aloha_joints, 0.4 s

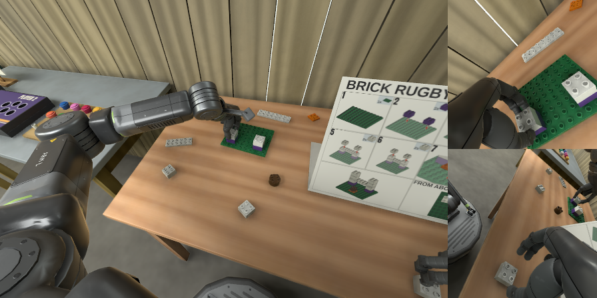R joints 88 84 -85 123 117 -64 -60, 343 -271 62, 0 0 -100, 0 100 0, 49, tips 15 15 124, 24 79 125, 6 79 125, -10 40 66, -21 39 59. L joints 76 57 -71 110 47 -73 57, 552 261 46, 0 2 -100, -100 -5 0, 26, tips 15 -26 124, 24 -66 125, 7 -66 125, -10 -42 57, -22 -42 52. Torso joints 184. Base. Camera 147 39 502, 55 35 -76, 46 -88 -8
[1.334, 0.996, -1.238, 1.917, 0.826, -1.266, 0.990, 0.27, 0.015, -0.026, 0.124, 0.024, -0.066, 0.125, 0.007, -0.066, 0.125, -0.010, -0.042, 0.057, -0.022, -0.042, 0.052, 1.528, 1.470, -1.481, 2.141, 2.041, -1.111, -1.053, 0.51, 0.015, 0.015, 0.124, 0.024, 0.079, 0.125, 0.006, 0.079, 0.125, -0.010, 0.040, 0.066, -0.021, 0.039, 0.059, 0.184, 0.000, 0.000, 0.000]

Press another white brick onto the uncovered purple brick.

[1.317, 0.994, -1.242, 1.911, 0.810, -1.251, 1.000, 0.11, 0.020, -0.068, 0.105, 0.021, -0.046, 0.118, 0.006, -0.046, 0.116, -0.011, -0.043, 0.056, -0.021, -0.042, 0.051, 1.528, 1.469, -1.481, 2.140, 2.041, -1.111, -1.053, 0.51, 0.015, 0.014, 0.124, 0.024, 0.078, 0.125, 0.006, 0.079, 0.125, -0.010, 0.040, 0.066, -0.021, 0.039, 0.059, 0.183, 0.000, 0.000, 0.000]
